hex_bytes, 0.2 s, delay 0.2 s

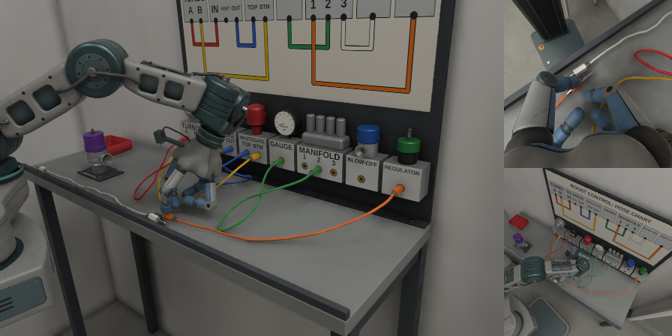R -190 407 849, -50 86 -6, 43 31 85, 34, tips 0 -32 158, 1 0 151, 0 20 124, -21 0 124. Base. Camera 431, -2 36 93, 100 5 0

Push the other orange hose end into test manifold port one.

7C379C73D7FF808842C9B800800800800800800800800800800800800800800800
